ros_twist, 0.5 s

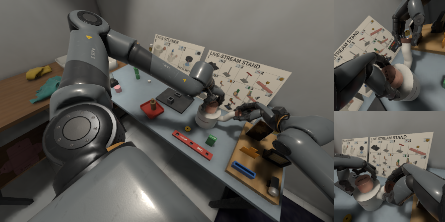R 559 35 962, -15 67 -73, 98 22 0, 25, tips 17 24 123, 25 65 124, 6 66 124, -14 61 121. L 549 155 941, 0 1 -100, -92 40 1, 72, tips 17 -2 124, 28 -91 125, 6 -91 125, -13 -40 67. Base. Head 42 50. Camera 108 53 1364, 48 43 -76, 67 -74 0

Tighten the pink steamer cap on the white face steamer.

right_twist: {linear: {x: 0.000, y: 0.000, z: 0.000}, angular: {x: 0.00, y: 0.00, z: 0.00}}
right_gripper: {position: 0.010}
right_thumb: {thumb_x: 0.001, thumb_y: 0.015, thumb_z: -0.004}
right_index: {index_x: 0.000, index_y: -0.009, index_z: -0.003}
right_middle: {middle_x: 0.000, middle_y: -0.005, middle_z: -0.001}
right_ring: {ring_x: 0.000, ring_y: 0.000, ring_z: 0.000}
left_twist: {linear: {x: 0.002, y: -0.001, z: 0.001}, angular: {x: -0.02, y: -0.02, z: 1.94}}
left_gripper: {position: 0.072}
left_thumb: {thumb_x: 0.000, thumb_y: 0.000, thumb_z: 0.000}
left_index: {index_x: 0.000, index_y: 0.000, index_z: 0.000}
left_middle: {middle_x: 0.000, middle_y: 0.000, middle_z: 0.000}
left_ring: {ring_x: 0.000, ring_y: 0.000, ring_z: 0.000}
cmd_vel: {linear: {x: 0.000, y: 0.000}, angular: {z: 0.000}}
head: {pan: 0.00, tilt: 0.00}
